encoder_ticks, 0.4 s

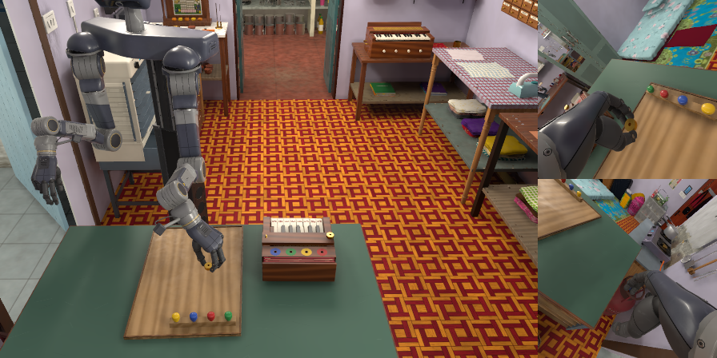R joints -34 10 32 114 12 -89 -26, 439 -118 998, 0 0 -100, 86 50 0, 64, tips 15 7 125, 24 86 125, 6 86 125, -10 40 66, -22 39 59. L joints 32 31 -8 75 -28 -87 59, 479 510 954, 0 0 -100, -5 -100 0, 18, tips 15 -30 124, 24 -65 125, 5 -62 125, -10 -41 57, -21 -41 52. Torso joints 709. Base. Camera 1244 1050 1890, -75 -34 -56, -41 91 0
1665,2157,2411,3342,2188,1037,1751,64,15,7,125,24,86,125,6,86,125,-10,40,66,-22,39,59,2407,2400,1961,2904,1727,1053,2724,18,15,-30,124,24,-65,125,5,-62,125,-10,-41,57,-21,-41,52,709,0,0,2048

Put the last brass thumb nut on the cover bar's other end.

1665,2157,2411,3341,2188,1037,1750,64,15,8,125,24,86,125,6,86,125,-10,40,65,-21,39,59,2455,2380,2010,2989,1673,944,2762,3,17,-44,120,22,-56,123,5,-57,123,-10,-43,55,-22,-42,51,709,0,0,2048
